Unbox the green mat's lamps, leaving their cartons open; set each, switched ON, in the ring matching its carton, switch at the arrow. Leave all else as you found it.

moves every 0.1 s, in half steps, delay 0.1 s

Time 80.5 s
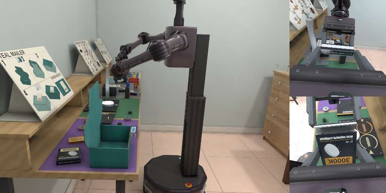C516 R457585649500568426400500499088e498512760 L457573639499520598600500501089e519522530

L503502497531500500500
L503502497530500501500
L503502500530500501500
L503502500530498501500
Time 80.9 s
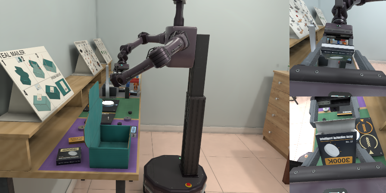C516 R457585649500568426400500499088e498512760 L458573638499496600600500501089e519531532

L503502500531498500500
L503504500528500500500
L503502500523500501500
L502502501518500500500
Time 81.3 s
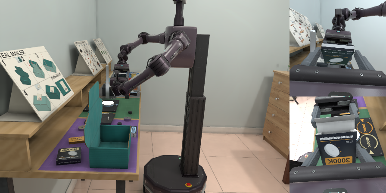C516 R457584649501567426400500499088e498512760 L458574637498475597600499501089e520542536

L503500503510500500500
hold
hold
L502500501500500500500
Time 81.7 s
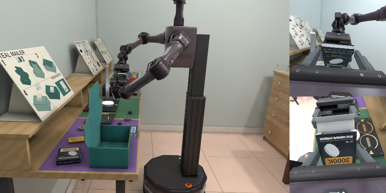C516 R457585649501567426400500499088e498512760 L458574637499471596600499501089e520545537

hold
hold
L503498503500500500513
hold
hold
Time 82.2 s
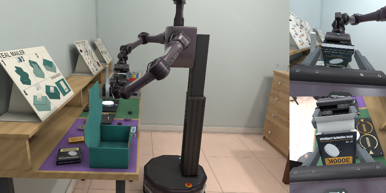C516 R457585649501567426400500499088e498512760 L458574637499470595600499501089e520545538

hold
hold
hold
L501498498499500502500
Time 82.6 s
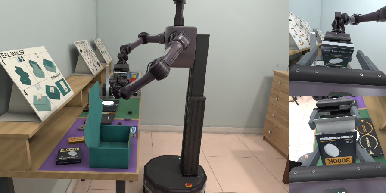C516 R457584649501567426400500499088e498512760 L458574637499470596600499501102e520545538

R504500501502498501500 L502500488494500501500
R506500499502496504500 L504502477487500500500
R511502493503490513500 L506506461476500504500
R519506487505482519500 L508508447464502506500
